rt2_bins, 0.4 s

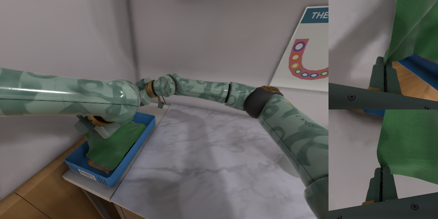R 739 -96 189, 64 67 -36, -76 50 -41, 2. L 580 66 187, 57 56 -60, -42 -42 -80, 2. Base. Head -25 32. Camera 227 -38 424, 77 -36 -53, -42 -91 0

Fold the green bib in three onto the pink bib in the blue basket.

0 108 109 109 112 137 130 248 108 109 109 124 133 128 247 128 128 128 128 128
